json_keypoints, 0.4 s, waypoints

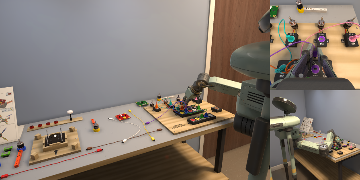R 780 -117 47, 62 0 -79, -1 -100 0, 13. Base. Camera -175 632 539, 88 -35 -31, -39 -92 -5
{"arm": {"points": [706.1, -116.1, 141.6, 780.2, -100.4, 47.1, 779.9, -132.9, 47.1]}, "base": [0.0, 0.0, 0.000]}

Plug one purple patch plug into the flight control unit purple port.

{"arm": {"points": [704.5, -117.5, 160.6, 768.7, -103.3, 59.1, 768.3, -133.4, 59.1]}, "base": [0.0, 0.4, 0.000]}
